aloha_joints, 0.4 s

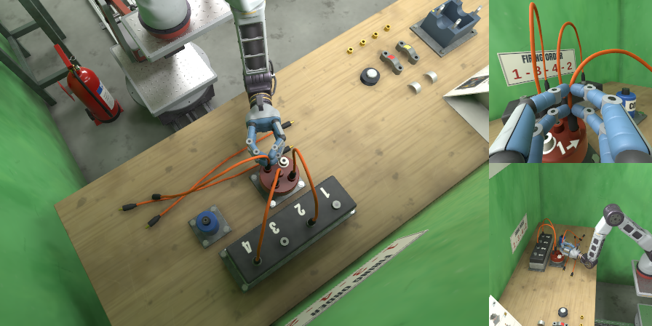R joints -11 46 126 -140 88 -90, 926 -43 144, 87 -49 7, -48 -87 -10, 0, tips 19 -8 145, 18 8 144, -18 9 144, -18 -8 144. Torso joints 394. Base. Camera 1145 -248 926, -29 18 -94, 56 83 -2
[-0.187, 0.800, 2.190, -2.447, 1.528, -1.570, 0.00, 0.019, -0.008, 0.145, 0.018, 0.008, 0.144, -0.018, 0.009, 0.144, -0.018, -0.008, 0.144, 0.394, 0.000, 0.000, 0.000]

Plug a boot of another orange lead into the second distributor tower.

[-0.192, 0.844, 2.176, -2.442, 1.530, -1.559, 0.00, 0.019, 0.033, 0.110, 0.018, -0.043, 0.091, -0.018, -0.042, 0.091, -0.018, 0.043, 0.090, 0.394, 0.000, 0.000, 0.000]
